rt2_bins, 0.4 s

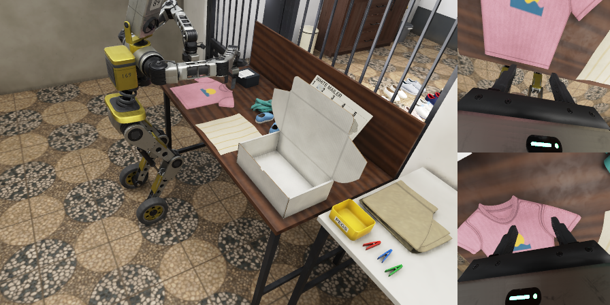R 544 -78 865, 0 0 -100, -1 -100 0, 69. L 302 -38 969, 0 1 -100, -1 -100 -1, 69. Base. Camera -449 -1559 1824, 44 63 -64, 85 -52 8

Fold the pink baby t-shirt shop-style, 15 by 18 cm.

0 131 131 110 128 127 128 134 112 118 69 128 128 128 133 128 128 128
